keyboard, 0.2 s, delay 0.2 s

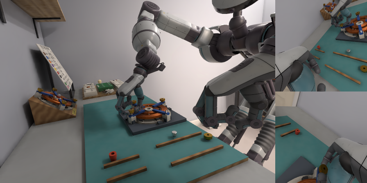R -51 248 605, -1 100 -6, -87 -4 -49, 8, tips 24 38 133, 26 77 135, 9 55 78. L 187 187 316, 0 100 0, 98 0 -20, 17, tips 24 -32 133, 26 -84 135, 9 -54 93. Base. Camera 313, -2 25 97, 100 9 0

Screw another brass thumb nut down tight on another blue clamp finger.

R> r1 e24 x8 L> x1
